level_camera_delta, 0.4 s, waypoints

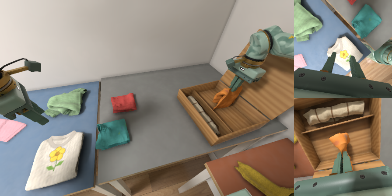R 401 356 412, 1 100 0, -31 1 95, 4. L -332 299 214, 6 99 10, 70 3 -71, 40. Base. Head -14 46. Camera 503, 0 72 70, 100 0 0

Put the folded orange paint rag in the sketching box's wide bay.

R527570411507500502496 L500500500 B500500500 E501500
